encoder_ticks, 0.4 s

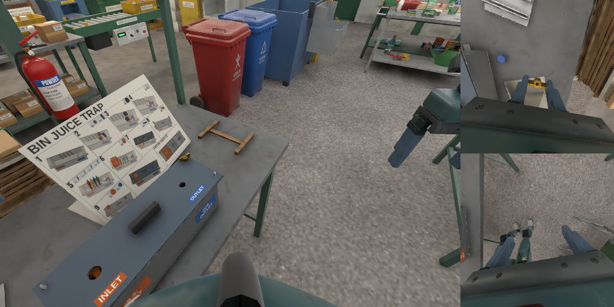R joints 97 72 -78 116 -80 106 46, 379 -328 318, 0 -1 -100, 0 -100 1, 96. L joints 89 91 -92 98 -91 88 -34, 365 522 201, 0 0 -100, 66 75 0, 35. Torso joints 497. Base. Camera 111 3 579, 72 2 -69, 3 -100 0
3156,2868,1156,3365,1139,3253,2566,96,3063,3081,1006,3163,1018,3048,1656,35,497,0,0,2048

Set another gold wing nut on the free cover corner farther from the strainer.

3156,2868,1156,3365,1139,3252,2566,96,3065,3046,1054,3342,1034,3099,1736,24,497,0,0,2048
